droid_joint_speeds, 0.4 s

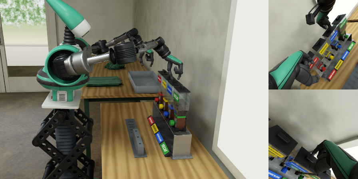R joints 109 20 -98 78 67 -79 57, 614 -59 1132, 2 -19 -98, 100 0 2, 11, tips 15 28 124, 15 66 126, 7 44 74, -10 40 66, -21 39 59. L joints 88 60 -63 115 76 -81 34, 487 176 1161, 0 0 -100, -94 34 0, 25, tips 15 -19 124, 15 -75 125, 6 -43 74, -10 -40 66, -21 -39 59. Torso joints 315. Base. Camera 196 -1385 1484, 13 95 -30, 99 -13 2

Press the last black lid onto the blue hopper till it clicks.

[0.12, 0.28, 0.09, 0.46, 0.05, -0.20, 0.11, 0.74, 0.000, -0.016, 0.000, 0.000, 0.018, 0.000, 0.000, 0.000, 0.000, 0.000, 0.000, 0.000, 0.000, 0.000, 0.000, 0.00, 0.00, 0.00, 0.00, 0.00, 0.00, 0.00, 0.74, 0.000, 0.000, 0.000, 0.000, 0.000, 0.000, 0.000, 0.000, 0.000, 0.000, 0.000, 0.000, 0.000, 0.000, 0.000, 0.000, 0.000, 0.000, 0.000]
